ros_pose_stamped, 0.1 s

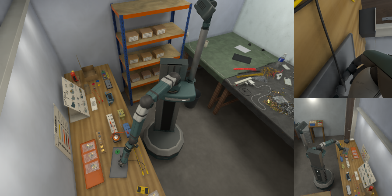R 597 -403 4, 5 -63 -78, 100 8 0, 6, tips 18 30 105, 18 60 107, 7 44 68. Base. Camera 1029 -131 1311, -66 -6 -75, -9 100 0
pose: {position: {x: 0.5972, y: -0.4025, z: 0.0045}, orientation: {x: 0.639, y: 0.693, z: -0.227, w: 0.245}}
gripper: {position: 0.0064}
thumb: {thumb_x: 0.0179, thumb_y: 0.0304, thumb_z: 0.1055}
index: {index_x: 0.0185, index_y: 0.0598, index_z: 0.1069}
middle: {middle_x: 0.0068, middle_y: 0.0439, middle_z: 0.0678}
base: {forward: 0.0000, left: 0.0000, turn_left: 0.000}

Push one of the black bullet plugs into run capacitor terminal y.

pose: {position: {x: 0.5965, y: -0.4064, z: 0.0012}, orientation: {x: 0.647, y: 0.690, z: -0.223, w: 0.235}}
gripper: {position: 0.0067}
thumb: {thumb_x: 0.0179, thumb_y: 0.0309, thumb_z: 0.1056}
index: {index_x: 0.0183, index_y: 0.0606, index_z: 0.1080}
middle: {middle_x: 0.0067, middle_y: 0.0439, middle_z: 0.0673}
